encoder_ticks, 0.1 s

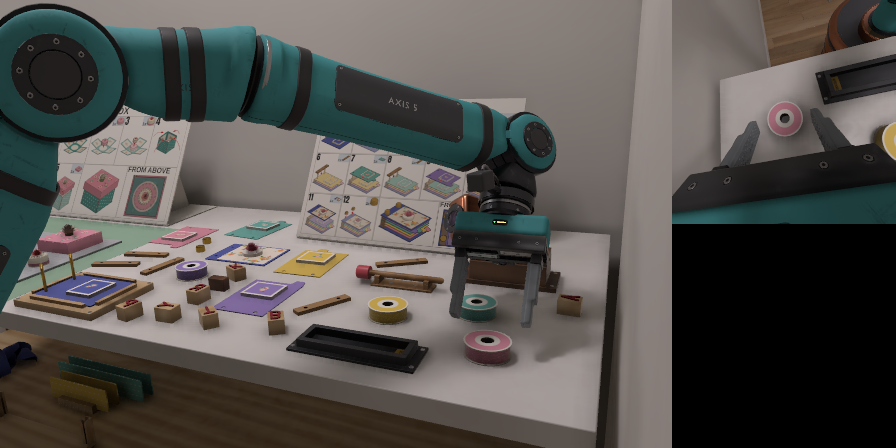R joints 11 27 81 -27 102 -42, 773 -236 49, -54 -34 -77, -53 85 0, 72. Base. Camera 280 -690 345, 51 82 -27, 84 -54 -5
2171,2353,2970,1744,3208,1575,72,0,0,2048

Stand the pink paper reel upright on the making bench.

2172,2352,2976,1744,3204,1576,72,0,0,2048
